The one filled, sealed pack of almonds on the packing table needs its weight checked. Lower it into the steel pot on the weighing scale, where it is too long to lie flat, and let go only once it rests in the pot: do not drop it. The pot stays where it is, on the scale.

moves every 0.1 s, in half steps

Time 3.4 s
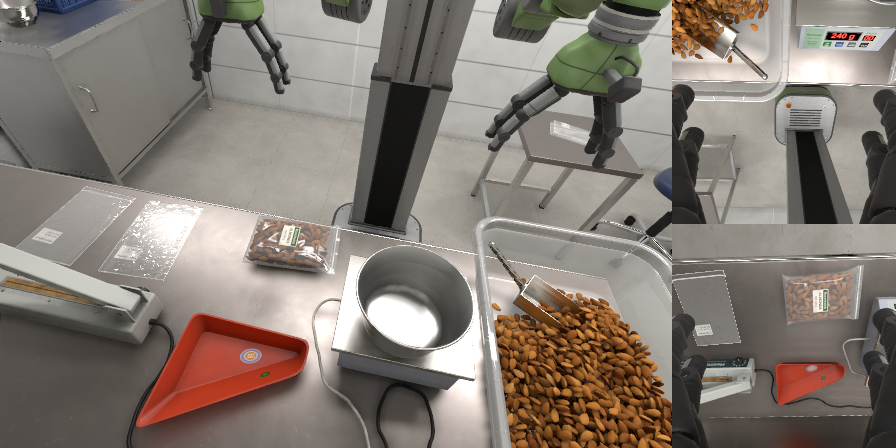C547 R467568397500600500598500481126t518426647i518574647m482574647r482426647e499533462 L586568357500600500402500519126t518574647i518426647m482426647r482574647e604531427

R502498503 L502498503
R502502503 L502502503
R501514502e500516496 L502514503e500516496
R501530502e500532496 L502530503e500532496
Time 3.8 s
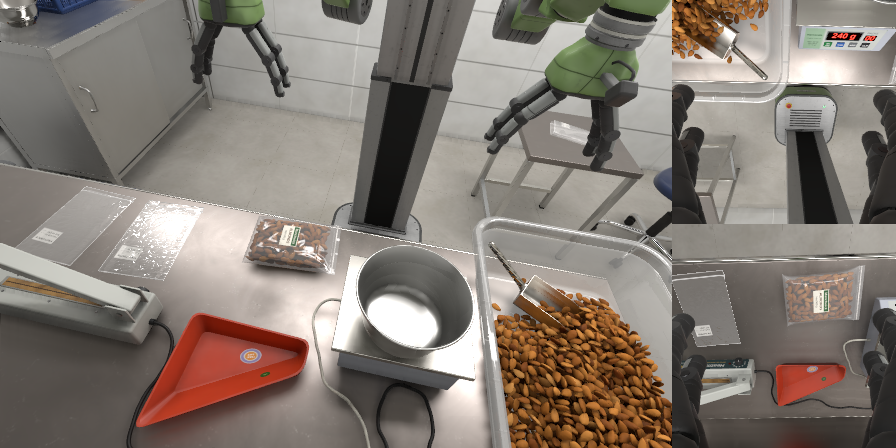C547 R467570397500600500598500481126t518426647i518574647m482574647r482426647e499534462 L586570357500600500402500519126t518574647i518426647m482426647r482574647e604532428

R502544503e500546496 L501544502e500544496
R502550503e500552496 L501550502e500550496
R501550502e500552496 L501550502e500552496
R501546502e500548496 L502546503e500550496
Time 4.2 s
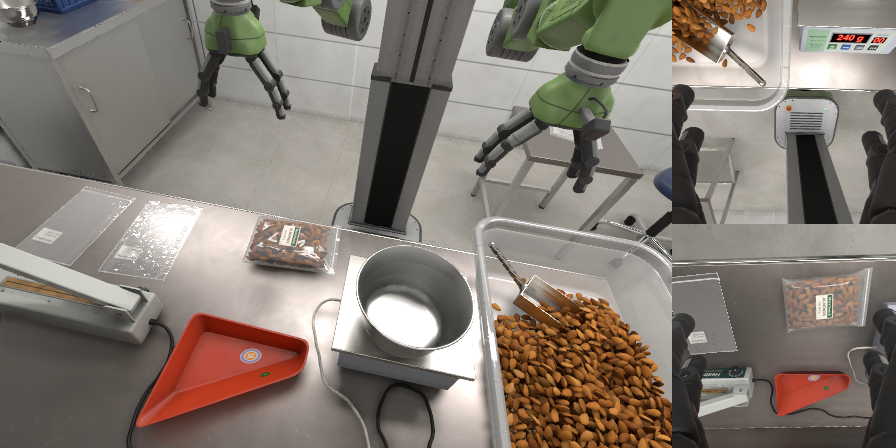C547 R466581397500600500598500481126t518426647i518574647m482574647r482426647e499544462 L586581356500600500402500519126t518574647i518426647m482426647r482574647e604543427

R502542503e500546496 L502544503e500546496
R502540503e500544496 L502542503e500544496
R502542503e500544496 L502542503e500544496
R504540502e500544496 L502540503e500542496
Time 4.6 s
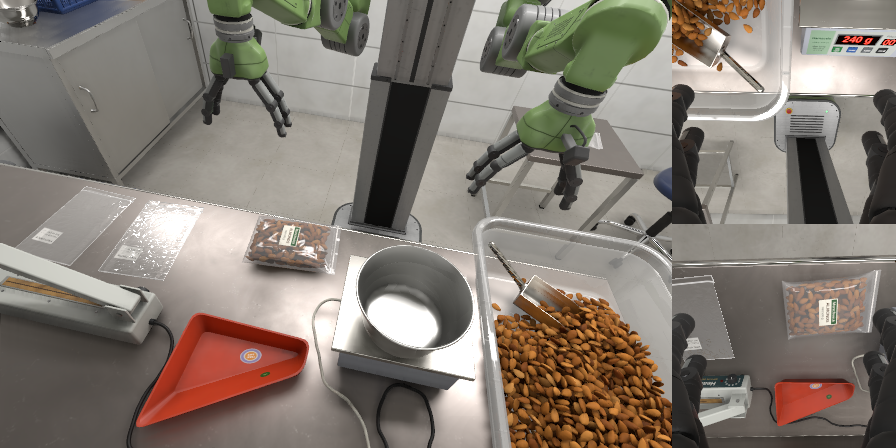C547 R467591397500600500598500481126t518426647i518574647m482574647r482426647e499554462 L586591357500600500402500519126t518574647i518426647m482426647r482574647e604553427

R504536502e500540496 L502536503e500540496
R501526502e499530494 L501526502e499530494
R499512503e499516494 Le499516494
Re498504497
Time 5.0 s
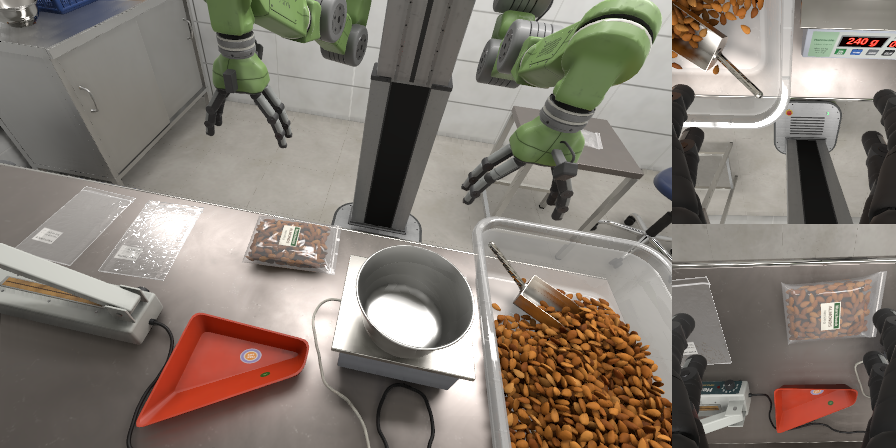C547 R466595397500600500598500481126t518426647i518574647m482574647r482426647e499560462 L586595356500600500402500519126t518574647i518426647m482426647r482574647e604559427

hold
hold
Re500504496 Le500502496
hold
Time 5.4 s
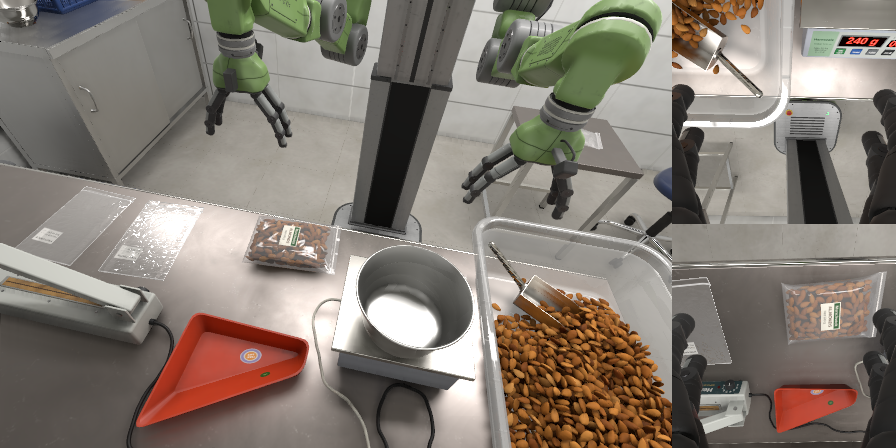C547 R467595397500600500598500481126t518426647i518574647m482574647r482426647e499560462 L586595357500600500402500519126t518574647i518426647m482426647r482574647e604559427

hold
L502500503
Rt500496498i500504498m500504498r500496498
Rt500487492i500514493m500514493r500486493
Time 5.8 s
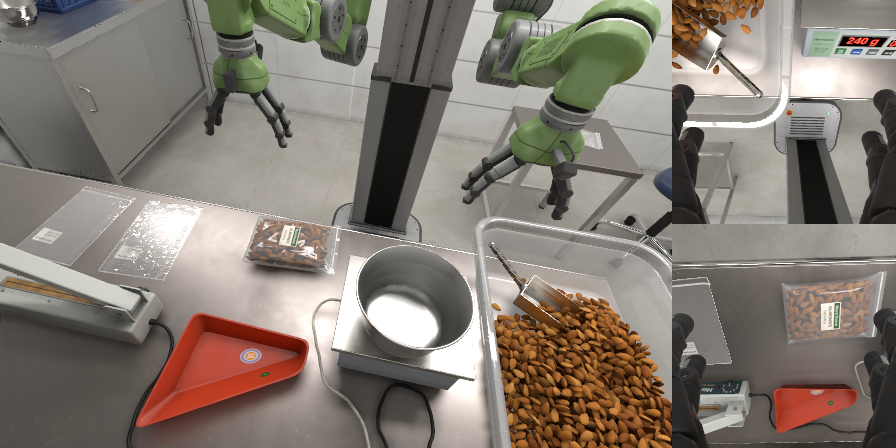C547 R466595397500600500598500481126t518424646i518575646m482575646r482425646e499560462 L586595357500600500402500519126t518574647i518426647m482426647r482574647e604559427

Rt500479486i500523487m500523487r500477487
Rt500476483i500524484m500524484r500476484
Rt500484487i500517487m500517487r500483487
hold
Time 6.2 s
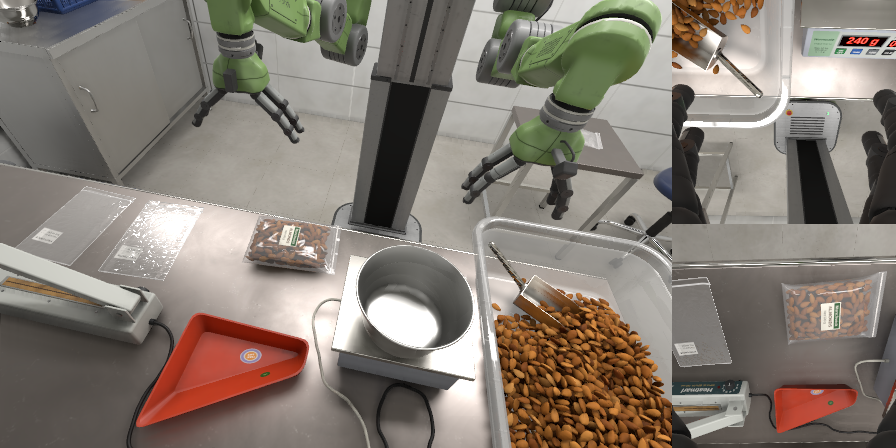C547 R466595397500600500598500481126t518399628i518600631m482600631r482400631e499560462 L586595357500600500402500519126t518574647i518426647m482426647r482574647e604559427

hold
hold
R511506495500508500500
R521518485502518499500
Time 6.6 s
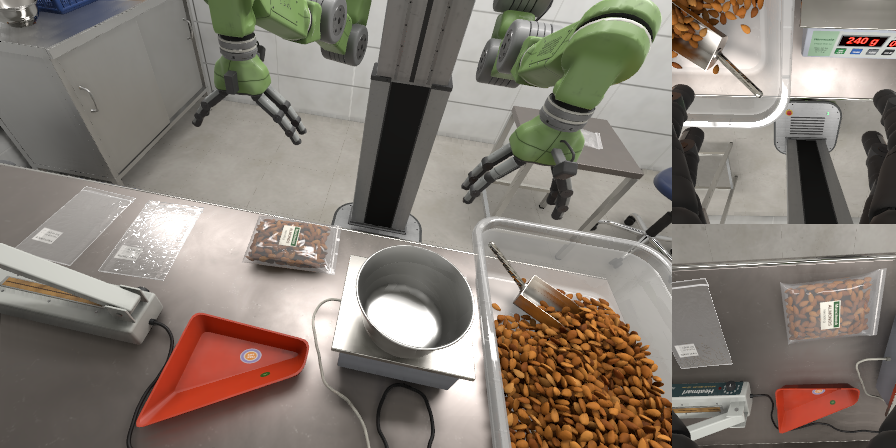C547 R468596396500600500597500477126t518399627i518601630m482601630r482399630e499561461 L586595357500600500402500519126t518574647i518426647m482426647r482574647e604559427

R528528476503528498500
R532534471504534500500
R532536468503536501500
R532536471502538499500
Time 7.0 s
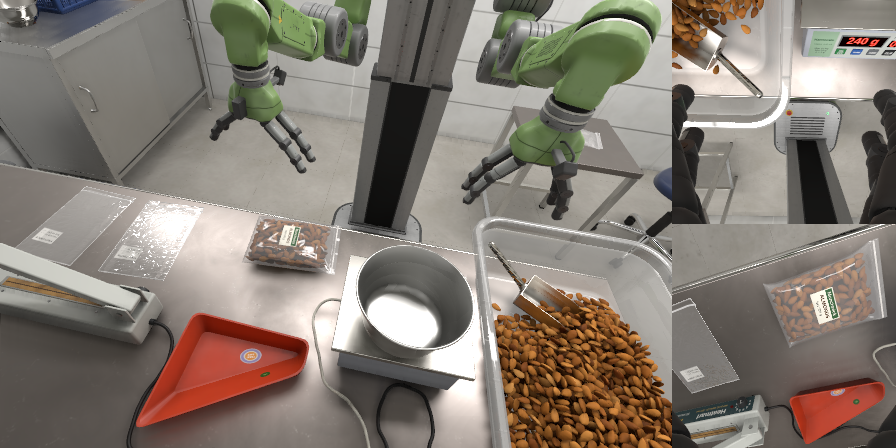C547 R474604389501600503588500453126t518399627i518601630m482601630r482399630e501566456 L586595357500600500402500519126t518574647i518426647m482426647r482574647e604559427

R529536475502538496500
R526536477502536496500e503520477
R521536477501536497500e503514482
R520538479501538497500e503518482 Le500498496
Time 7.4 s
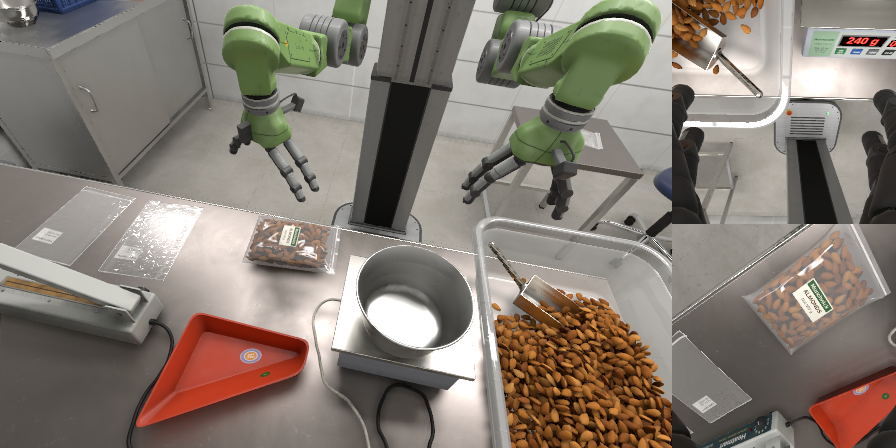C547 R479612384505600505572500431126t518399627i518601630m482601630r482399630e501570452 L586596357500600500402500519126t518574647i518426647m482426647r482574647e604559427

R519536481502538496500
R516536483502538496500e499518484
R514536484501538497500
R511536487501538497500e499522491
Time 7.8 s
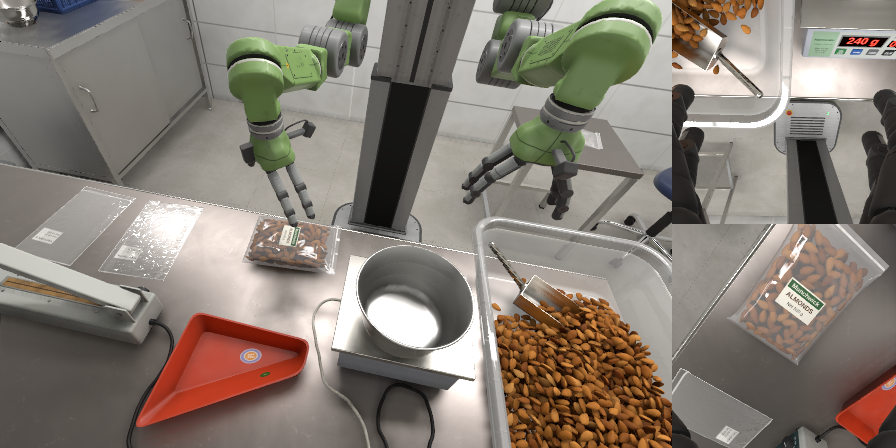C547 R482621380509599505550500413126t518399627i518601630m482601630r482399630e502574449 L586595357500600500402500519126t518574647i518426647m482426647r482574647e604559428

R508536490501536497500
R506536491500536496500
R505536492500538496500
R501538494501538497500
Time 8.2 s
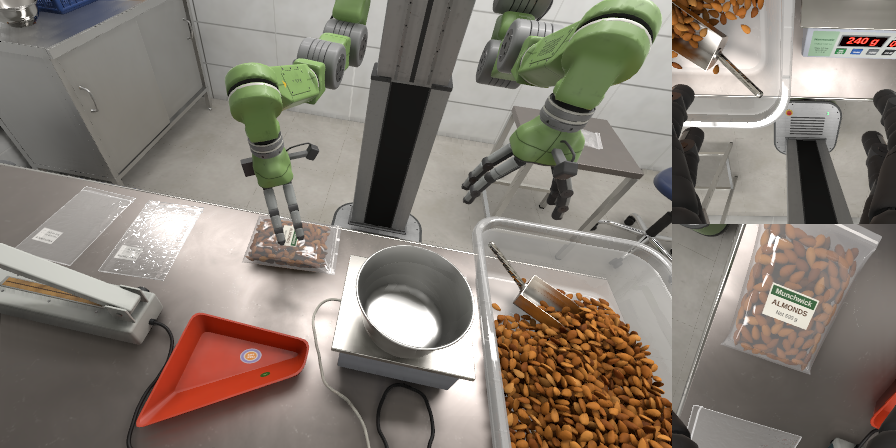C547 R483629377513599503524500403126t518399627i518601630m482601630r482399630e501581447 L586595357500600500402500519126t518574647i518426647m482426647r482574647e604559428

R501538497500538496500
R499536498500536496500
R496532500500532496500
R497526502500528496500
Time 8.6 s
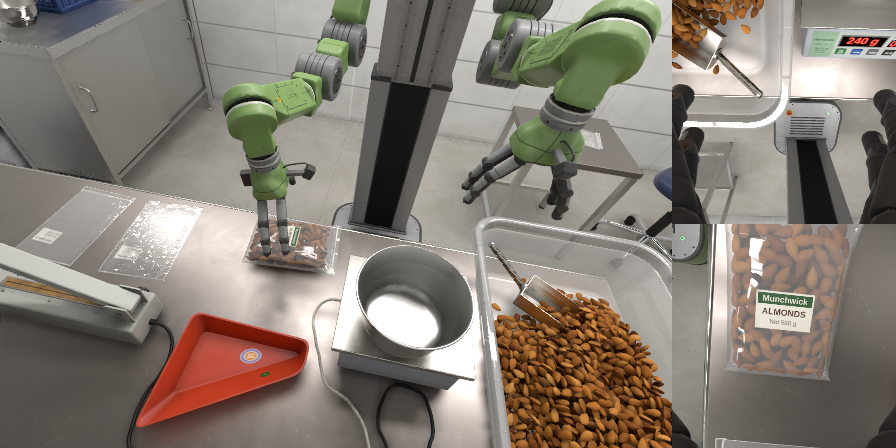C547 R483637376516599500499500400126t518399627i518601630m482601630r482399630e500588448 L586595357500600500402500519126t518574647i518426647m482426647r482574647e604559428

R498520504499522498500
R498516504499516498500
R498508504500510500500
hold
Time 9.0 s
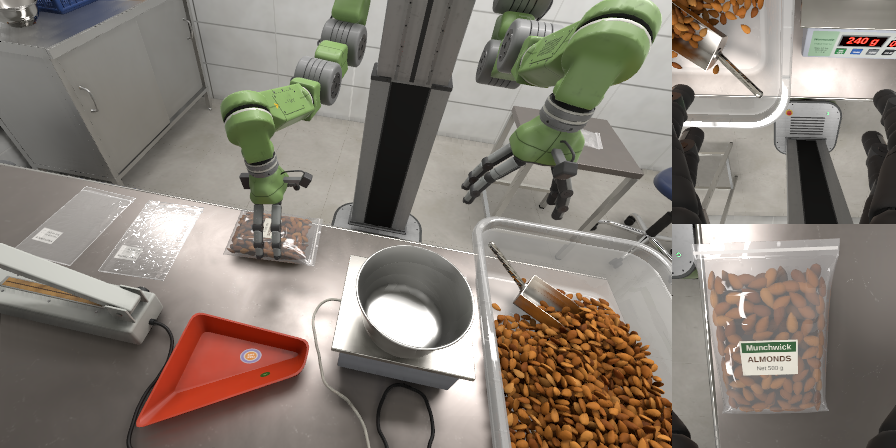C547 R482640376517599498488500401126t518399627i518601630m482601630r482399630e499592449 L586595357500600500402500519126t518574647i518426647m482426647r482574647e604559428

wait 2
R501498502
R488498507t500506505i500493504m500493504r500507504
R466496516t500511509i500488507m500488507r500512507
R445500525499498498500t500503502i500496503m500496503r500504503
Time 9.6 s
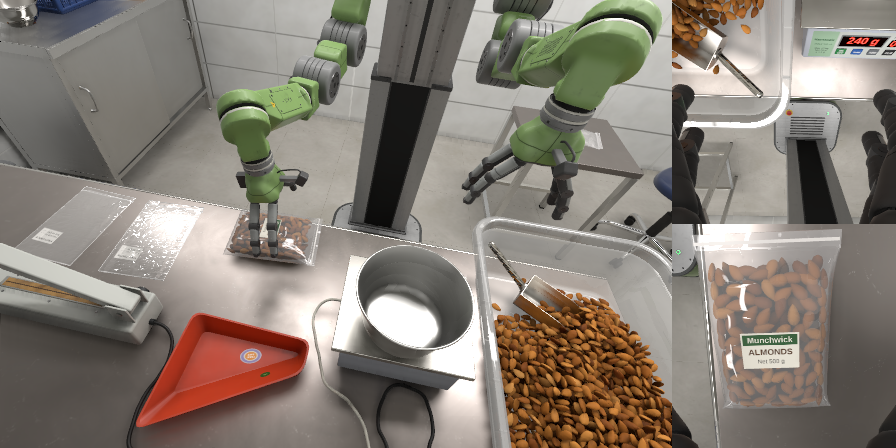C547 R479639378517599498488500401126t518404631i518595633m482595633r482405633e498591449 L586595357500600500402500519126t518574647i518426647m482426647r482574647e604559428

R435510528t500511506i500483509m500483509r500517509
R440528525t500504503i500497502m500497502r500503502
R456548520t500509506i500489506m500489506r500511506
R473560514t500515508i500477508m500477508r500523508
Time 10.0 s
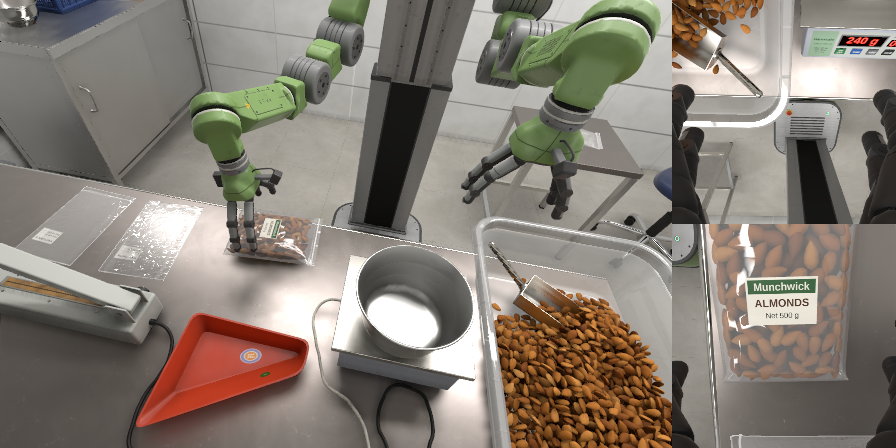C547 R467645382518598498489500401126t518412637i518586639m482586639r482414639e492593451 L586595357500600500402500519126t518574647i518426647m482426647r482574647e604559428

R488558507t500499500i500503498m500503498r500497498
R498548504
R501538502
R501524502
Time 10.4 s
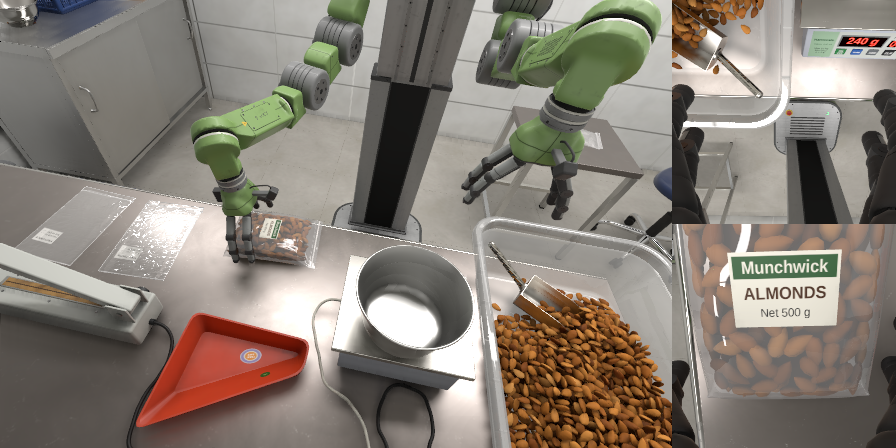C547 R465657383518598498489500401126t518412637i518587638m482587638r482413638e491597452 L586595357500600500402500519126t518574647i518426647m482426647r482574647e604559428

R504510502
R504500502
R502498503
hold
hold
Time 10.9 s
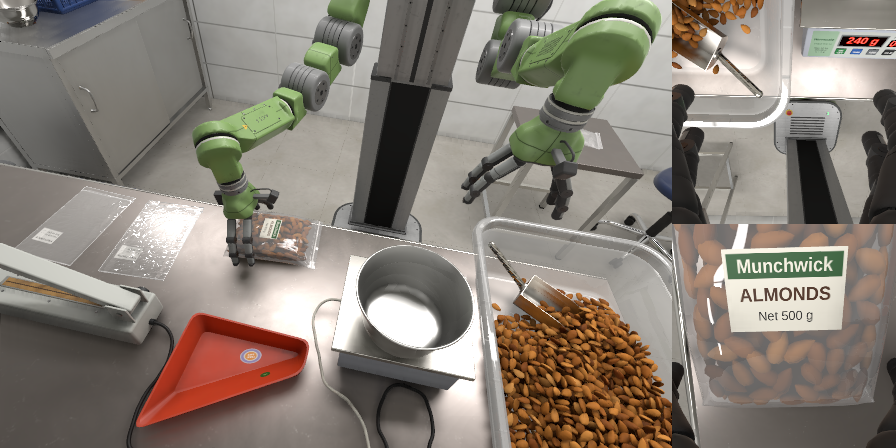C547 R465658383518598498489500401126t518411637i518589637m482589637r482412637e491598452 L586595357500600500402500519126t518574647i518426647m482426647r482574647e604559428

hold
R503496505
hold
hold
hold
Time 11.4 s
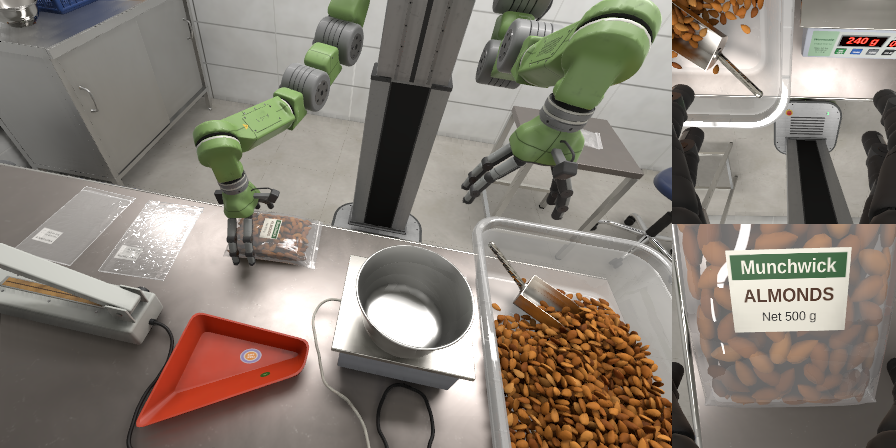C547 R465658383518598498489500401126t518411637i518589637m482589637r482411637e492598453 L586595357500600500402500519126t518574647i518426647m482426647r482574647e604559428

R503498501t500503502i500499501m500499501r500501501
R503500501t500505504i500497503m500497503r500503503
R501500502
Rt500504503i500496503m500496503r500504503
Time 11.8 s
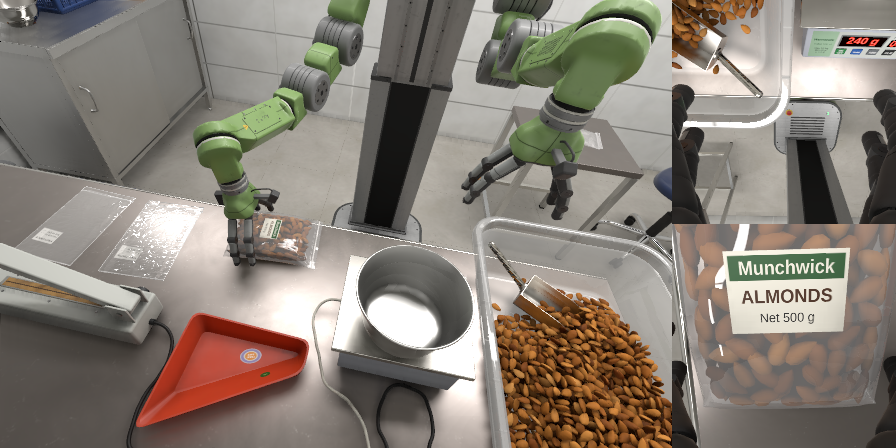C547 R465658383518598498489500401126t518415640i518586639m482586639r482414639e492598452 L586595357500600500402500519126t518574647i518426647m482426647r482574647e604559428

Rt500504503i500494504m500494504r500506504
Rt500504503i500494504m500494504r500506504
Rt500504502i500495503m500495503r500505503
Rt500504502i500494503m500494503r500506503
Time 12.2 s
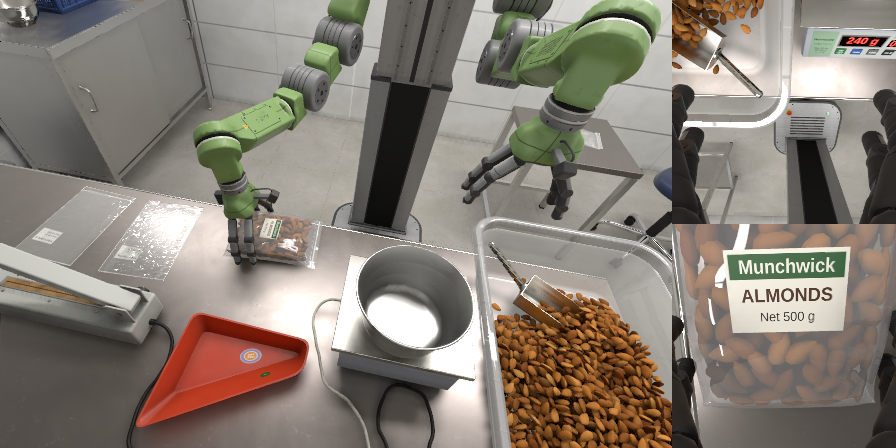C547 R465658383518598498489500401126t518420643i518580643m482581643r482420643e492598452 L586595357500600500402500519126t518574647i518426647m482426647r482574647e604559428

Rt500504502i500494503m500494503r500506503
Rm500495503
Rt500502501i500496502m500496502r500504502
Rt500503502i500496502m500496502r500504502
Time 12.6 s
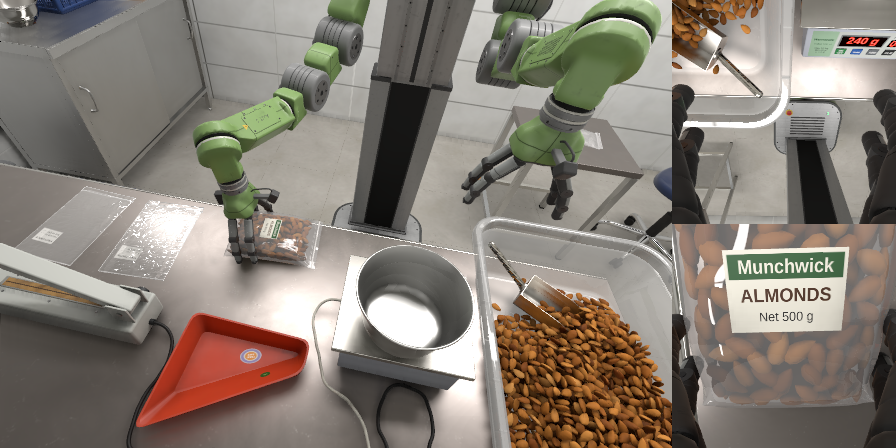C547 R465658383518598498489500401126t518424645i518576645m482576645r482425646e492598452 L586595357500600500402500519126t518574647i518426647m482426647r482574647e604559428

Rm500495501
Rt500504501i500497501r500505501
Rt500505501i500494501m500496501r500506501
Rm500493501r500505500
Rt500504500i500494500r500505500
Rt500504500i500495500r500505500
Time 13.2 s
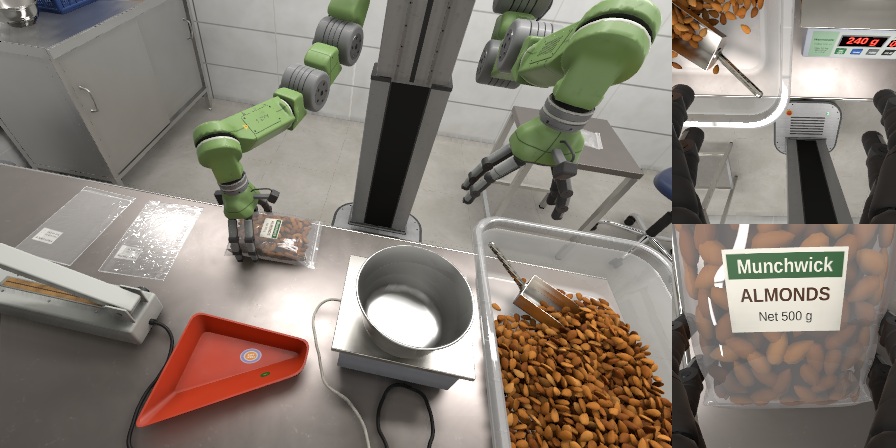C547 R465658383518598498489500401123t518430647i518569646m482569646r482432646e492598452 L586595357500600500402500519126t518574647i518426647m482426647r482574647e604559428

Ri500495500m500494500r500505500
Rt500503499i500494500m500494500r500506500
Rt500503500i500494501
Rt500504500i500493501m500493501r500506501
Rt500504501i500493501m500493501r500507501
Rm500493501
Rt500504500i500494500m500493500
Rt500504500i500494500r500506500
Rt500504500i500494501m500493501
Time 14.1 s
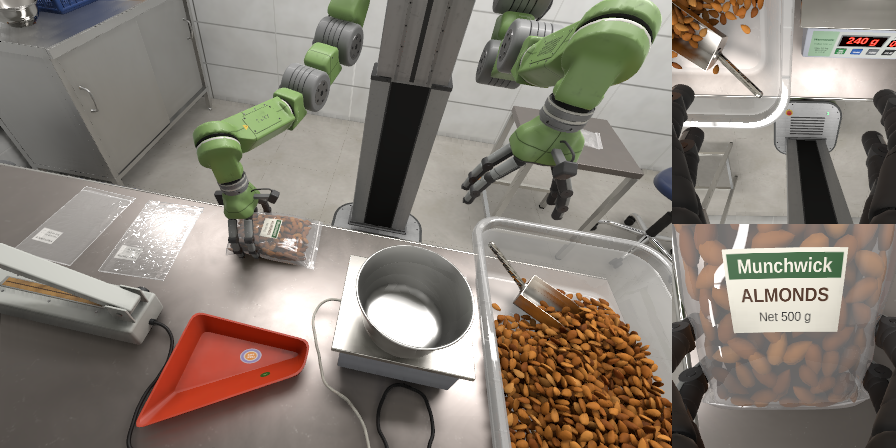C547 R465658383518598498489500401108t518437646i518561646m482560646r482441646e492598452 L586595357500600500402500519126t518574647i518426647m482426647r482574647e604559428

Rt500504500i500493501m500493501r500506500
Rt500505500i500493501m500492501r500506501
Rr500507501
Rt500505501
Rt500505500i500494500m500494500
Rr500505500
Rt500505500i500494500m500494500r500505500
Rt500505501i500493501m500493501
Ri500493501r500506501
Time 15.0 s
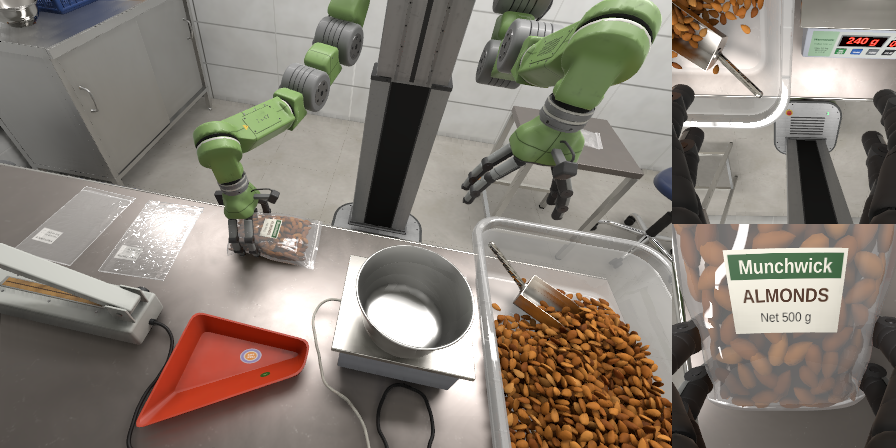C547 R465658383518598498489500401098t518443646i518557646m482554646r482446646e492598452 L586595357500600500402500519126t518574647i518426647m482426647r482574647e604559428

Rt500505501i500493501m500493501
Rt500505500r500506500
hold
Rt500505500i500494500
Rt500499500r500506500
Rm500499500
Ri500499500
Rr500506500
Rm500499500
hold
Ri500497501r500506501
hold
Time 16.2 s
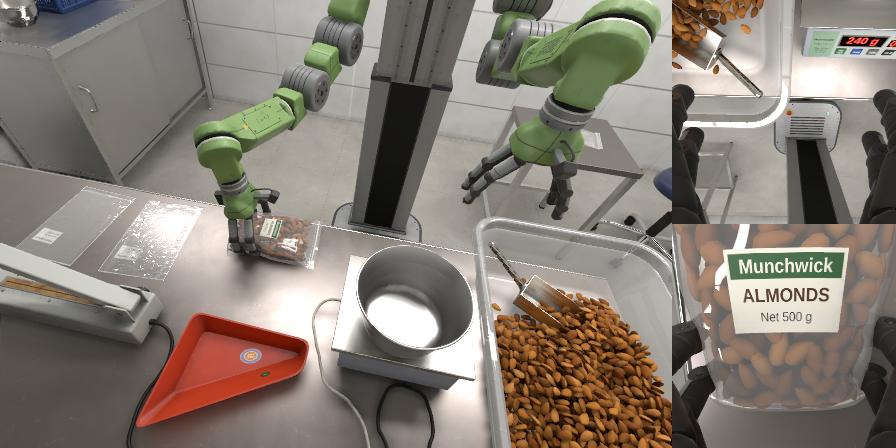C547 R465658383518598498489500401098t518443646i518557646m482555646r482450646e492598452 L586595357500600500402500519126t518574647i518426647m482426647r482574647e604559428

Ri500497501r500506501
Rt500503501i500498501r500501501
Rt500511501i500486501m500486501r500513500
Rt500521500i500471499m500472499r500527497
Rt500528498i500459496m500460496r500539493
Rt500526497i500463495m500464494r500535493
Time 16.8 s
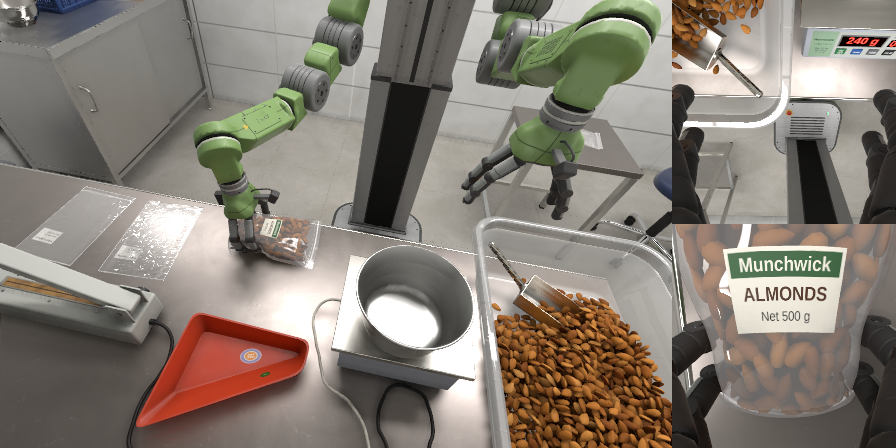C547 R465659383518598498489500401069t518457647i518542647m482539646r482465646e492598452 L586595357500600500402500519126t518574647i518426647m482426647r482574647e604559428

Rt500523496i500468493m500470493r500530492
Rt500521495i500473492m500477492r500524492
Rt500525493i500470489m500475491r500526491
Rt500522494i500473490m500479492r500522492
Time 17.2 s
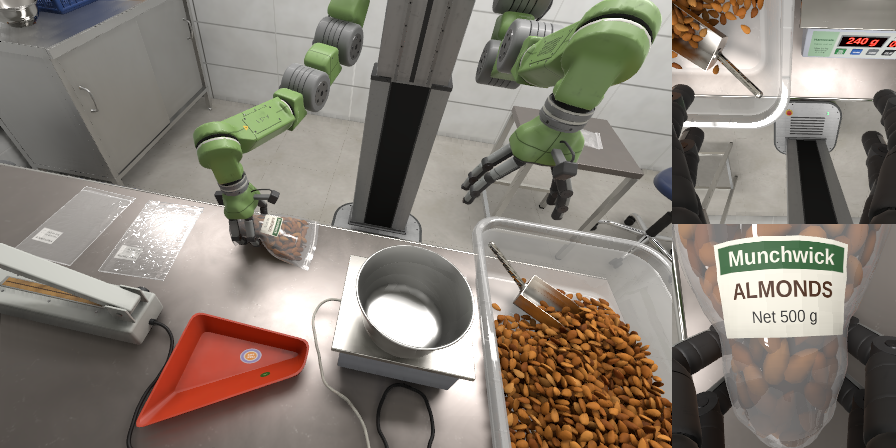C547 R465659383518598498489500401027t518477644i518520643m482513641r482490640e492598453 L586595357500600500402500519126t518574647i518426647m482426647r482574647e604559428

R502494503t500519495i500475491m500482494r500519494
Rt500516495i500479492m500481493r500518493
Rt500514495i500480492m500479492r500519492
R501492502t500514495i500481492m500478490r500520491
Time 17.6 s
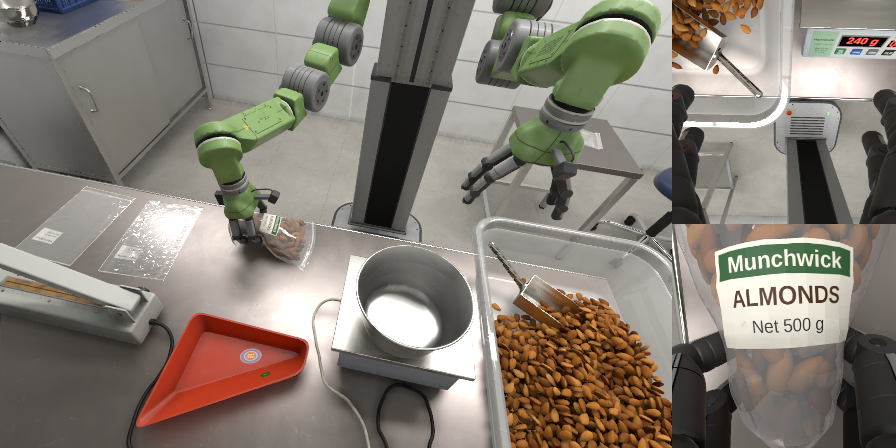C547 R465659383517598498489500401005t518488642i518510641m482511643r482494641e492598453 L586595357500600500402500519126t518574647i518426647m482426647r482574647e604559428

Ri500481491m500477489r500521490
Rt500514495i500480491m500476488r500522489
R502492503t500512496i500482492m500477489r500520491
R504480502t500511496i500483493m500478490r500517492
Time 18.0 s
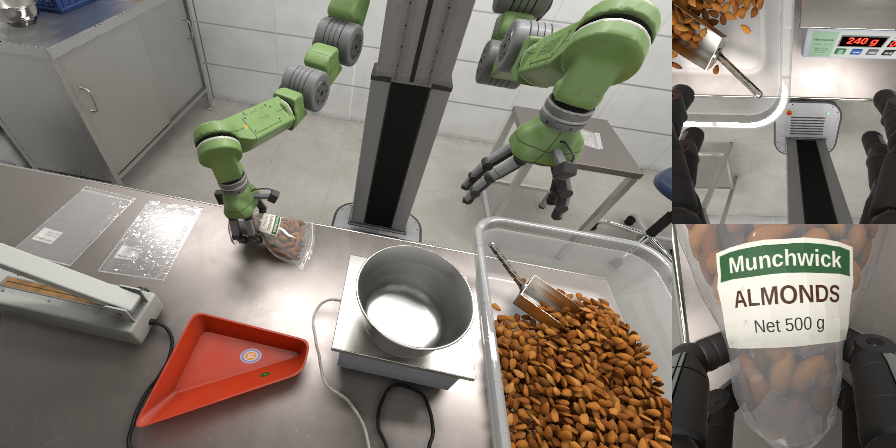C547 R465658383517598498489500401004t518490643i518509643m482513644r482496641e492598453 L586595357500600500402500519126t518574647i518426647m482426647r482574647e604559428

R503464501r500517493
R503446501m500478490r500516493
R506426499498496501500t501510496i500483492
R511404495500490504500r500515494
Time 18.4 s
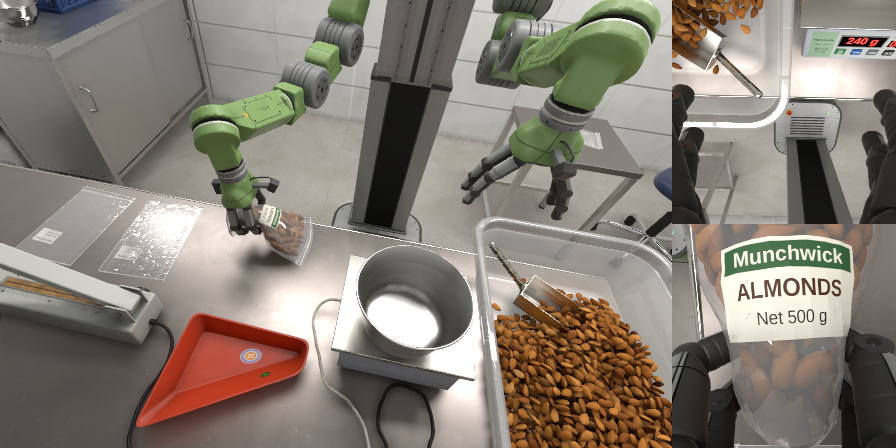C547 R465648383517599498490499400004t518490643i518510644m482514646r482497642e492595452 L586596357500600500402500519126t518574647i518426647m482426647r482574647e604559428

R515392491502484511500i500483493
R521392485501478513500
R526398482500472516500m500477489
R529404478500470519500
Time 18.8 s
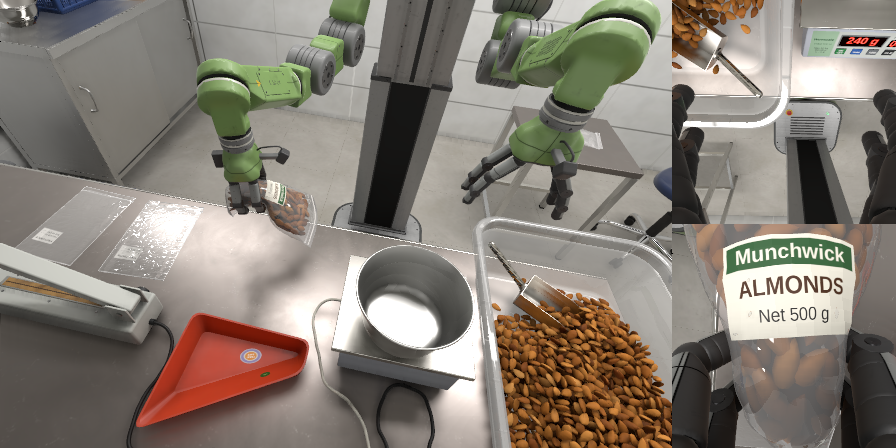C547 R469627380507600500506499400004t518490644i518510644m482515647r482499641e496584448 L586595357500600500402500519126t518574647i518426647m482426647r482574647e604559428

R532410476498470520500
R535414474497470518500t500510496
R536418471495470519500
R539422469494470518500
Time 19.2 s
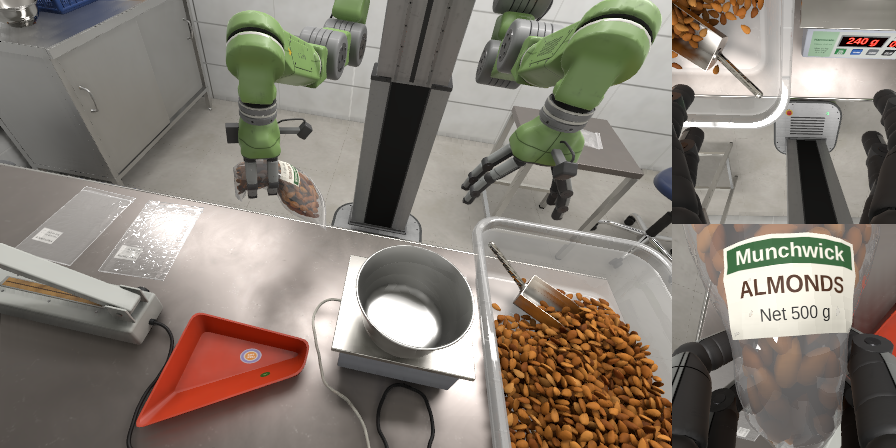C547 R475609373491600497528500404004t518490644i518510644m482515647r482499641e502573445 L586595357500600500402500519126t518574647i518426647m482426647r482574647e604559428

R543426467494470518500m500475488e532452483 L502498503e499504494
R547428462492468517500e533458482
R549432461490468518500e533466482 Le499504494
R552440459489470516500t500511496e532476480
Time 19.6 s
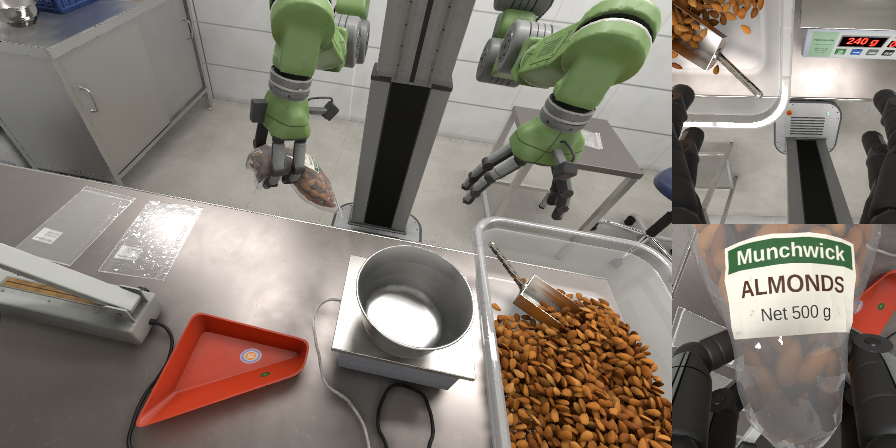C547 R484595364479597488550500413004t518490644i518510645m482515647r482499641e510565442 L586595357500600500402500519126t518574647i518426647m482426647r482574647e604559427

R553440456489470516500e531480478
R554446455488470515500r500513495e531484478
R557448451488470515500t500511495i500481491e532482480
R560452449485470514500m500474488e532484480
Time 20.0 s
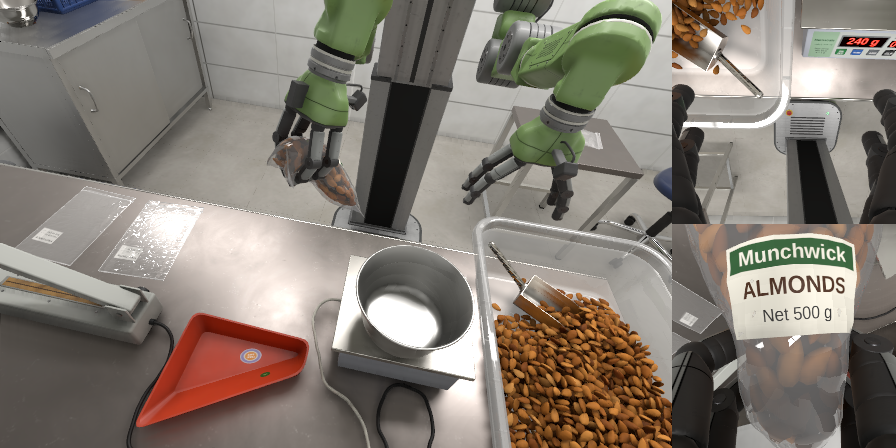C547 R495584353472593475567500426004t518491645i518510645m482515647r482499641e517561438 L586596356500600500402500519126t518574647i518426647m482426647r482574647e604559427

R562456448484470512500r500514494e532488483
R563462445484470512500
R564466444483470510500m500474487
R565470441483470510500
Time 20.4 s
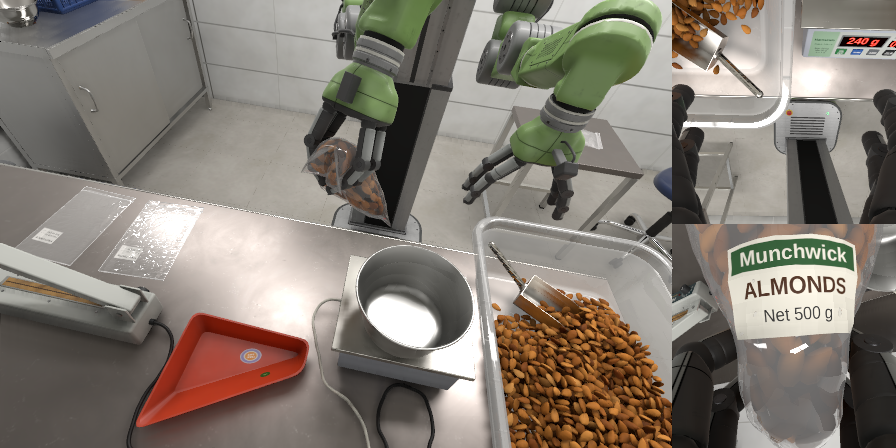C547 R508576340471586458582500443003t518491645i518510645m482515648r482499642e524560434 L586595356500600500402500519126t518574647i518426647m482426647r482574647e604559427

R567474440482470509500
R568480439481470507500
R567484438481470507500
R568488435481470507500
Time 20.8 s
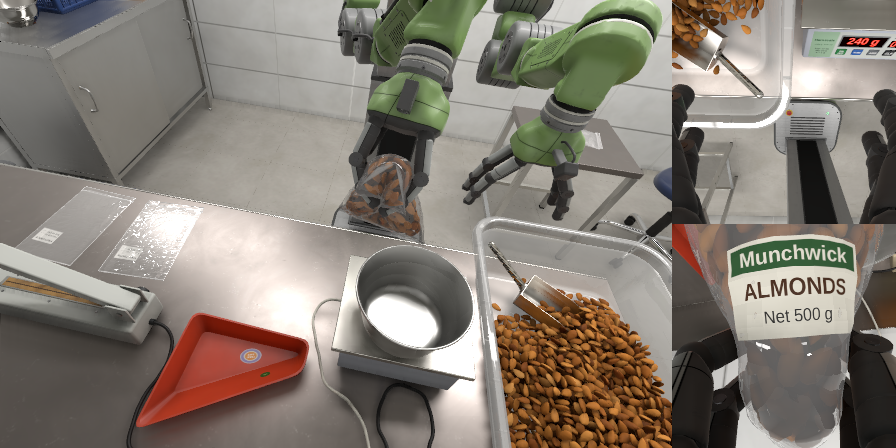C547 R523572325476578442593500462003t518491645i518510645m482514647r482498642e530559431 L586595356500600500402500519126t518574647i518426647m482426647r482574647e604559427

R567490438482472504500
R560496445483474503500
R552498454485478502500
R539498464488482500500
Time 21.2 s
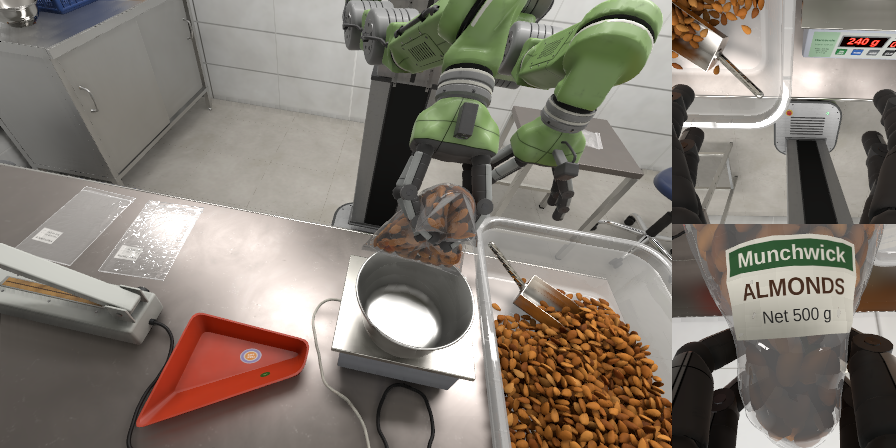C547 R537572312485570430598501480003t518491645i518510645m482514647r482498642e534557427 L586596356500600500402500519126t518574647i518426647m482426647r482574647e604559427

R528498476492488498500
R511498491494494499500
hold
R497494507
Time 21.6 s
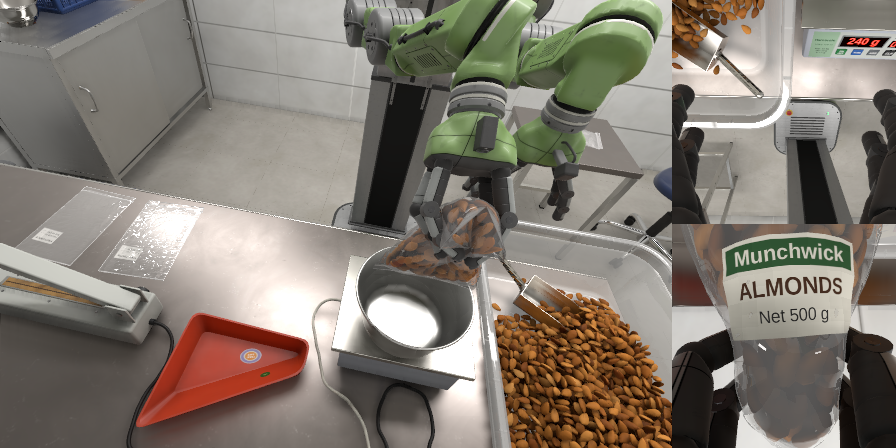C547 R541572308489566426599500485003t518491645i518510645m482514647r482498642e535557426 L586596356500600500402500519126t518574647i518426647m482426647r482574647e604559427

hold
hold
hold
R497498507
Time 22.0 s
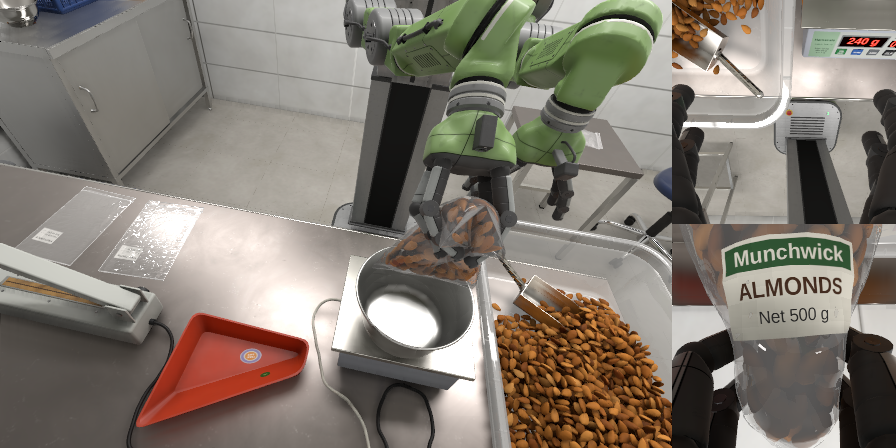C547 R541572308489566426599500485003t518491645i518510645m482514647r482498642e535557426 L586596356500600500402500519126t518574647i518426647m482426647r482574647e604559427

R495500508
hold
hold
hold
hold
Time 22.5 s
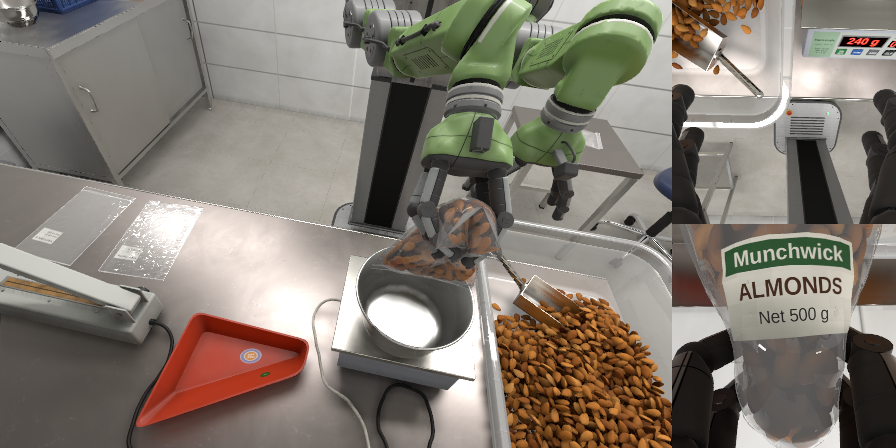C547 R540573308489566426599500485003t518491645i518510645m482514647r482498642e535558426 L586596356500600500402500519126t518574647i518426647m482426647r482574647e604559427

hold
R499494506503500501500
hold
R499498506
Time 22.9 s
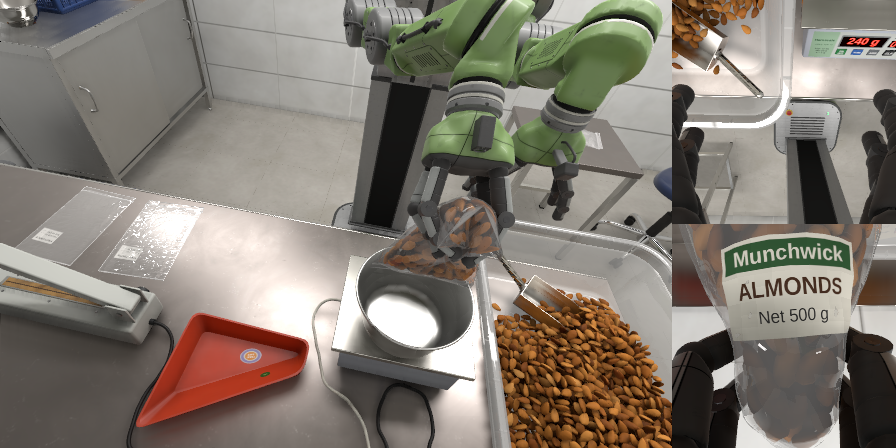C547 R540572308489567427599500485003t518491645i518510645m482514647r482498642e535557426 L586596356500600500402500519126t518574647i518426647m482426647r482574647e604559427

R499520506
R497542507502500499500
R497560507504500500500
R498564504506500499500
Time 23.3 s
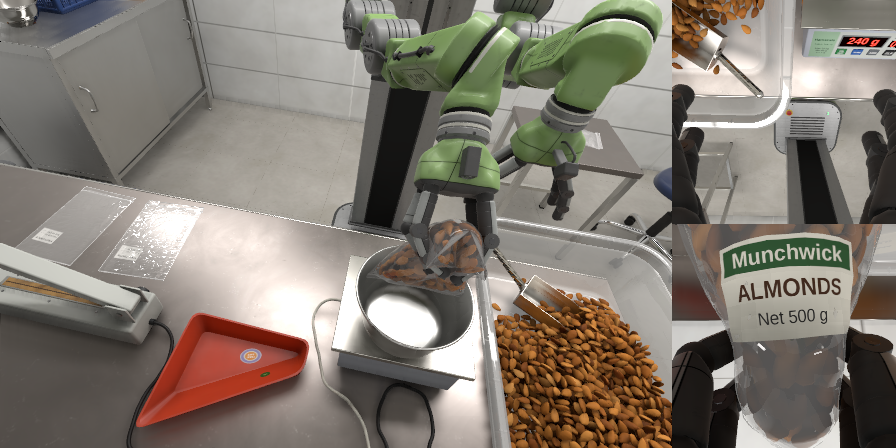C547 R540583308489568428599500485003t518491645i518510645m482514647r482498643e535562427 L586596356500600500402500519126t518574647i518426647m482426647r482574647e604559427

R499568506508500498500
R498568508508500498500
R499568510507500500500
R500566512509500499500t500512495
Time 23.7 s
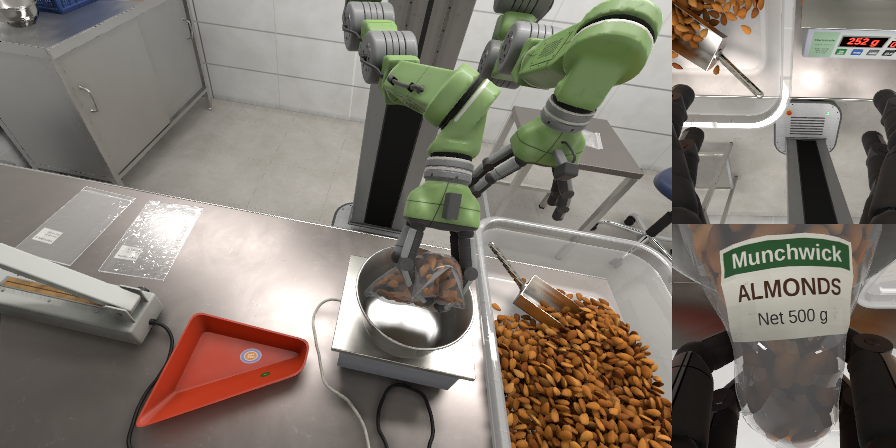C547 R540599308489572432599500485003t518491645i518510645m482514647r482498643e534567427 L586596356500600500402500519126t518574647i518426647m482426647r482574647e604559427

R501562513508500498500
R498550513506500499500
R498546513506500499500r500516492e497498495
R499536510506500499500i500480491
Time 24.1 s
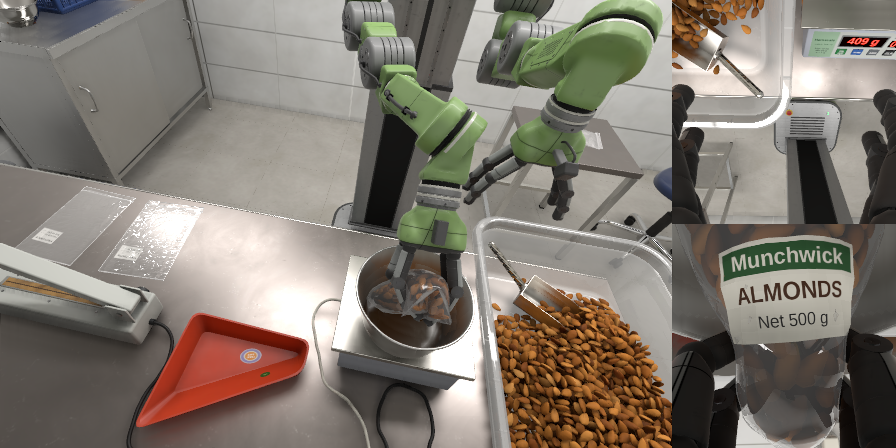C547 R540610310490575435599500485003t518491645i518510645m482514647r482498643e534570427 L586595356500600500402500519126t518574647i518426647m482426647r482574647e604559427

R500532512506500499500m500474487
R500526512504500500500
R499516510
hold
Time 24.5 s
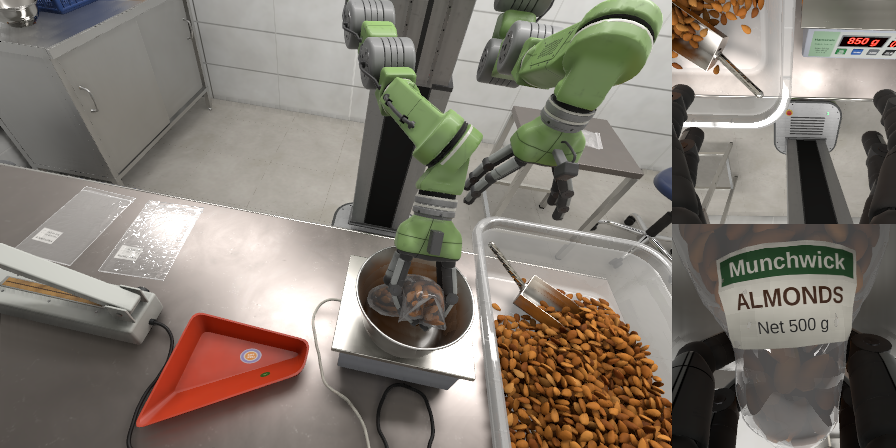C547 R540615310490577437599500485003t518492645i518510645m482514647r482498643e534570427 L586596356500600500402500519126t518574647i518426647m482426647r482574647e604559427

hold
hold
hold
hold
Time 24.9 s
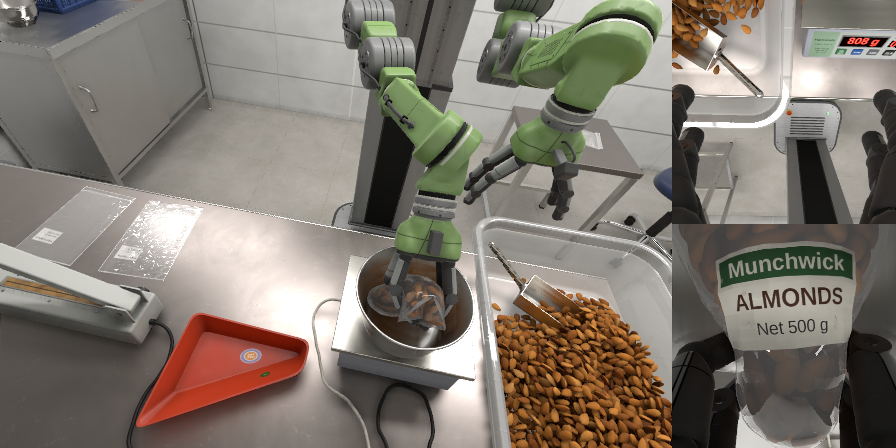C547 R540615311490577437599500485003t518492645i518510645m482514647r482498643e534570427 L586595356500600500402500519126t518574647i518426647m482426647r482574647e604559427

hold
R499498506
hold
hold
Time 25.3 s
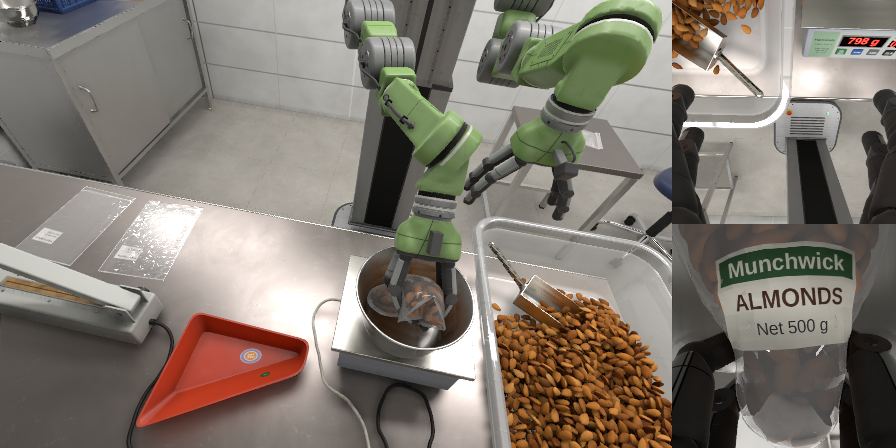C547 R540615311490577437599500485003t518491645i518510645m482514647r482498643e534570427 L586596356500600500402500519126t518574647i518426647m482426647r482574647e604559427

R499500506t501506497i500486494m500481491r500510496
Rt501485502i500509501m500504499r500485504
R499498506t501464503i500533502m500529500r500459505
Ri500540501m500537499r500454503
